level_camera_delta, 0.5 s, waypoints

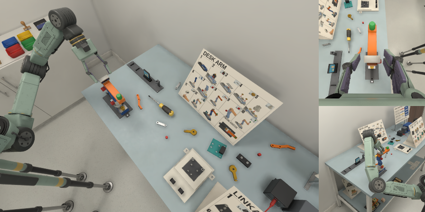R -293 519 476, 37 83 -42, -76 0 -65, 62. Base. Camera 795, -5 86 50, 100 5 0

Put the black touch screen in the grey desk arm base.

R560474575506445508516 B500500500
